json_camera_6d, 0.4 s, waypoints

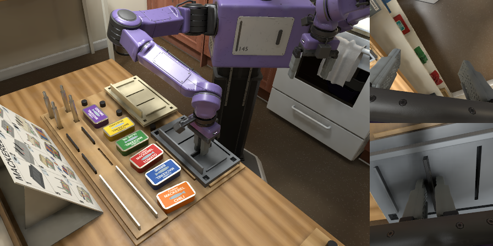R 53 83 980, -4 74 67, -65 -53 55, 18. L 383 -154 943, -4 74 67, 100 0 6, 94. Base. Camera 757, 4 -74 -67
{"right": {"position": [0.053, 0.083, 0.980], "rotation": [-0.762, 0.415, -0.498, -0.647, -0.529, 0.549], "gripper": 0.018}, "left": {"position": [0.383, -0.154, 0.943], "rotation": [-0.044, -0.669, 0.742, 0.998, 0.001, 0.059], "gripper": 0.094}, "base": [0.000, 0.000, 0.000]}

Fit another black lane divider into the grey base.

{"right": {"position": [0.053, 0.074, 0.972], "rotation": [-0.762, 0.409, -0.502, -0.647, -0.527, 0.551], "gripper": 0.018}, "left": {"position": [0.383, -0.154, 0.943], "rotation": [-0.044, -0.669, 0.742, 0.998, 0.001, 0.060], "gripper": 0.094}, "base": [0.000, 0.000, 0.001]}
